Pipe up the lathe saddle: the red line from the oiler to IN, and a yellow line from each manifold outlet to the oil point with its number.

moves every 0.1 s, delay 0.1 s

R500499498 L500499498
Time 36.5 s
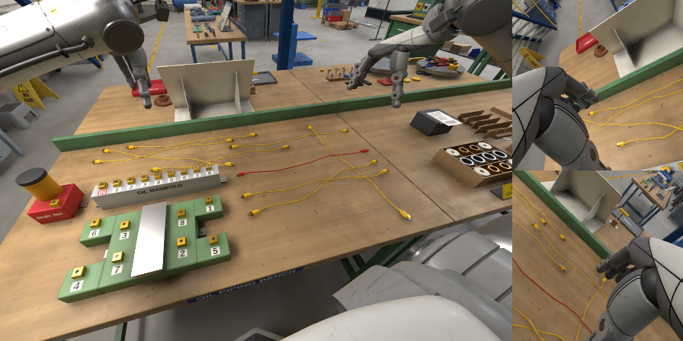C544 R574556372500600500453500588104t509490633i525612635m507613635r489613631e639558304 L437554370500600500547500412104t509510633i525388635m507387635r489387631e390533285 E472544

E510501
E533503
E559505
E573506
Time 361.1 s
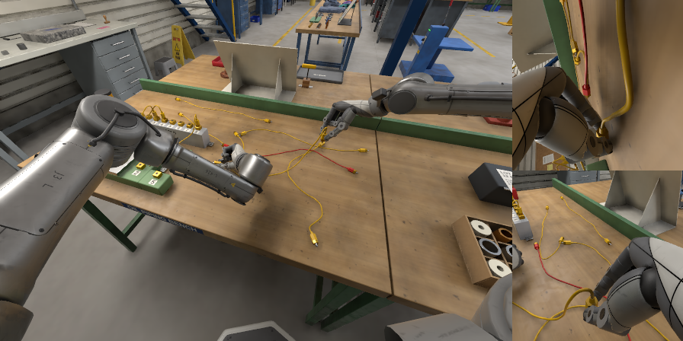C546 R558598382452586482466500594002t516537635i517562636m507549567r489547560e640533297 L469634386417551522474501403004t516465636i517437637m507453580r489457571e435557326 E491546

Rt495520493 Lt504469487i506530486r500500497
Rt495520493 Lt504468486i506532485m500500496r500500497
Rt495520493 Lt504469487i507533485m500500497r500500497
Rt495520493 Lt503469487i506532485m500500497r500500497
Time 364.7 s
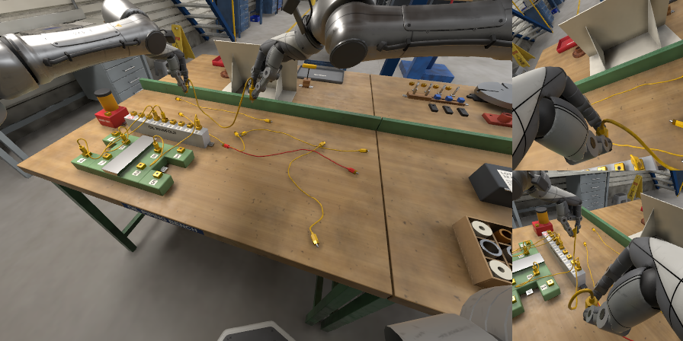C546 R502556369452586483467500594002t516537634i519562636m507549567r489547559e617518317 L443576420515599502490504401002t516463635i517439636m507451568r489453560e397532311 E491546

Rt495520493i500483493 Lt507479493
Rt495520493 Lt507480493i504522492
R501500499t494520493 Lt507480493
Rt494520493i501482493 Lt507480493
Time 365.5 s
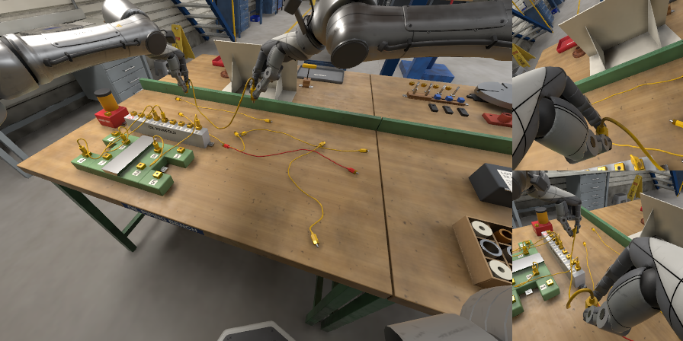C546 R502557369452586483467500594002t516537634i517562636m507549568r489547560e618518317 L443576420515599502490504401001t516462635i518438637m507451568r489453560e397532311 E491546

Rt495520493 Lt507480493 B500502499
Rt495520493i500483493 Lt507480493 B501508497
Rt494520493 Lt507480493 B502516495
Rt494520493 Lt507480493 B503525492
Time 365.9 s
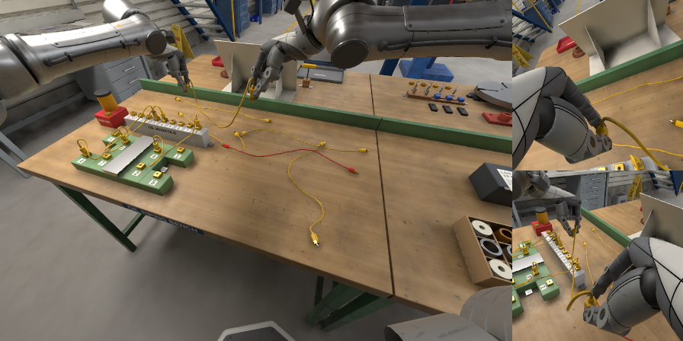C546 R502557369451586483467500594002t516537634i520561636m507549568r489547560e617518317 L443576420515599502490504401001t516462635i518438637m507451568r489453560e396532311 E491546

Rt495520493i502482493 Lt507480493 B504534489
Rt495520493 Lt507480493 B505542487
Rt495520493 Lt507480493 B506548485
Rt495520493 Lt507480493 B507553483
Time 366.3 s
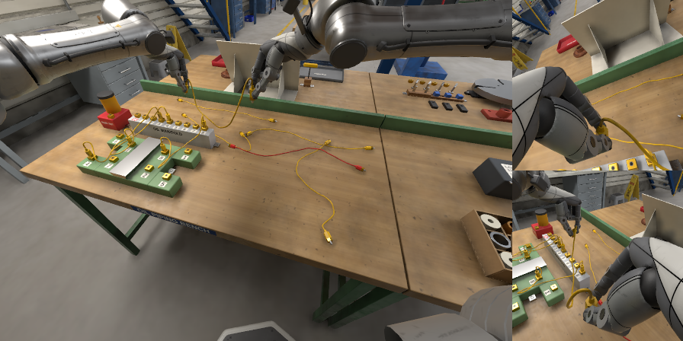C546 R502557369451586483467500594002t516537634i518562636m507549568r489547560e617518317 L442576420515599502491504401001t516462635i518438637m507451568r489453560e396532311 E491546

Rt495520493 Lt507480493 B508559481
Rt495520493 Lt507480493 B509563479
Rt495520493 Lt507480493 B509566478
Rt495520493 Lt507480493 B509568478
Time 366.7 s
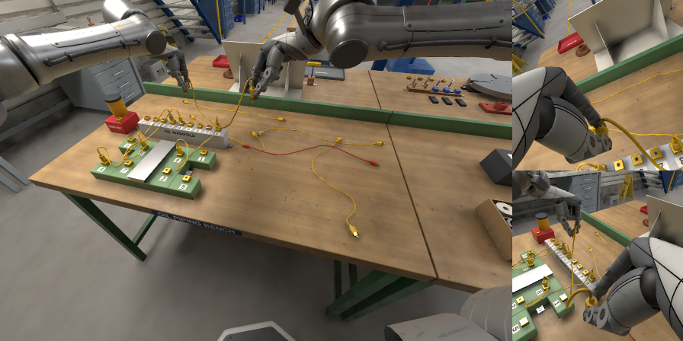C546 R502557369451586483467500594002t516537634i518562636m507549568r489547560e617518317 L443576420515599502490504401001t516462635i518438637m507451568r489453560e396532311 E491546

Rt495520493 Lt507480493 B510570478
Rt495520493 Lt507480493 B510570478
Rt495520493 Lt507480493 B509568478
Rt495520493 Lt507480493 B509565479
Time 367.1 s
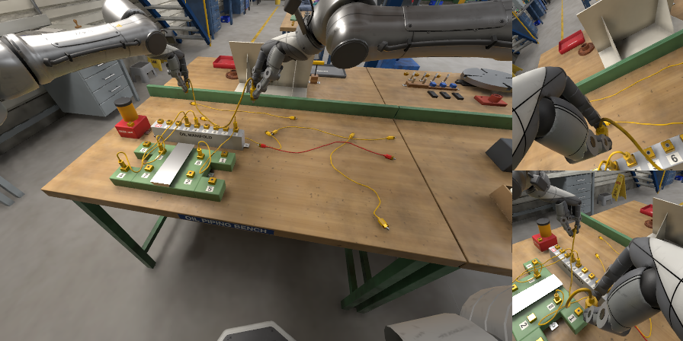C546 R502557369452586483467500594002t516537634i518562636m507549568r489547560e618518317 L443576420515599502490504401001t516462635i518438637m507451568r489453560e397532311 E491546

Rt495520493 Lt507480493 B509561480
Rt495520493 Lt507480493 B508557482
Rt495520493 Lt508480493 B506552484
Rt495520493 Lt508480493 B505545485
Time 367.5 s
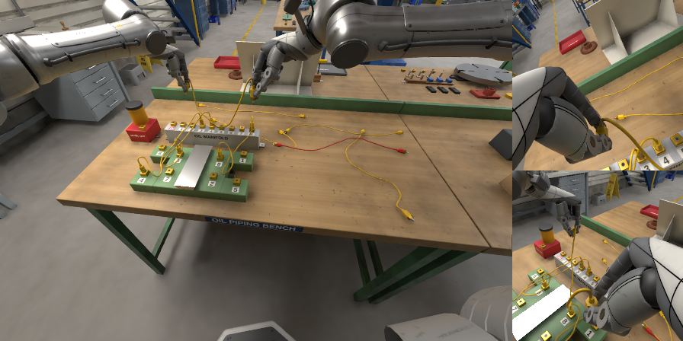C546 R502557369452586483467500594002t516537634i518562636m507549568r489547560e618518317 L443576420515599502490504401001t516462635i518438637m507451568r489453560e397532311 E491546

Rt495520493 Lt508480493 B505538488
Rt495520493 Lt508480493i503523491 B504530490
Rt495520493 Lt508480493 B503522493
Rt495520493 Lt508480493i504522491 B502513496
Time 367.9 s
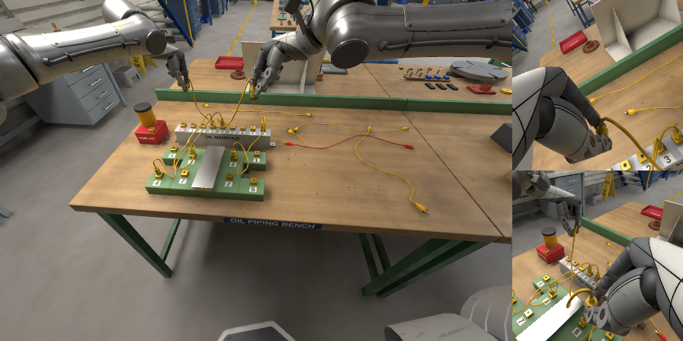C546 R502557369452586483467500594002t516537634i518562636m507549568r489547560e619518317 L443576420515599502490504401001t516462635i517438637m507451568r489453560e398532311 E491546

Rt495520493 Lt508480493
Rt495520493 Lt508480493
Rt495520493 Lt508480493
Rt495520493 Lt508480493
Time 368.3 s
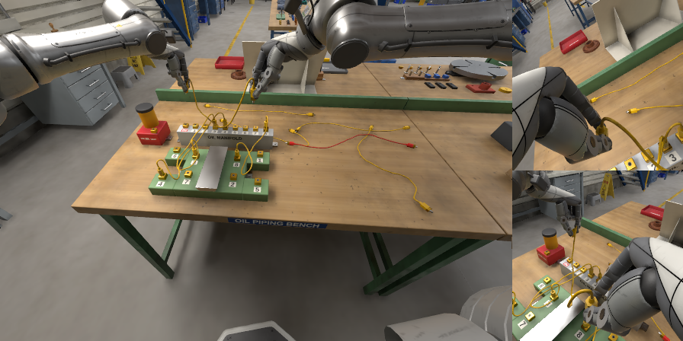C546 R502557369452586483467500594002t516537634i518562636m507549568r489547560e618518316 L443576420515599502490504401002t516462635i517438637m507451568r489453560e397532311 E491546

Rt495520493 Lt508480493
Rt495520493 Lt508480493
Rt495520493 Lt508480493
Rt495520493 Lt508480493
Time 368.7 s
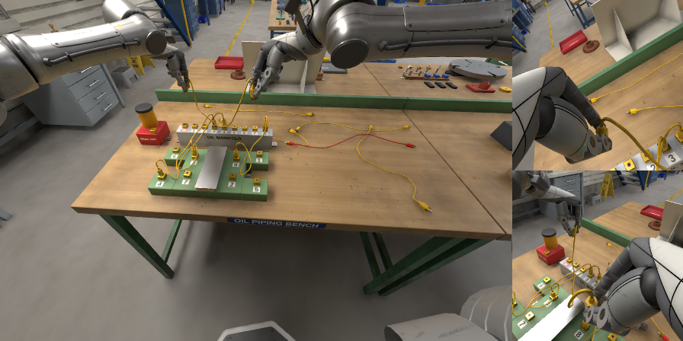C546 R502557369452586483467500594002t516537634i518562636m507549568r489547560e618518317 L443576420515599502491504401002t516462635i517438637m507451568r489453560e397532311 E491546

Rt495520493 Lt508480493
Rt495520493 Lt508480493
Rt495520493 Lt508480493
Rt495520493 Lt508480493
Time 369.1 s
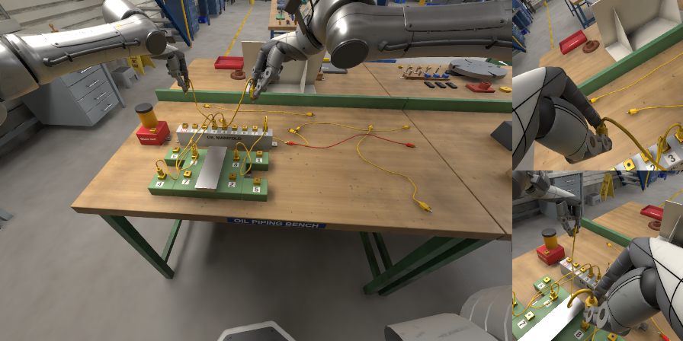C546 R502557369452586483467500594002t516537634i518562636m507549568r489547560e618518317 L443576420515599502490504401002t516462635i517438637m507451568r489453560e397532311 E491546

Rt495520493 L500500498t508480493
Rt495520493 L500504498500500498500t508480493
Rt495520493 L499509499499499495500t508480493
R499499499t495520493 L498517500499499491500t508480493
R499499500t495520493 L498524500498499488500t508480493
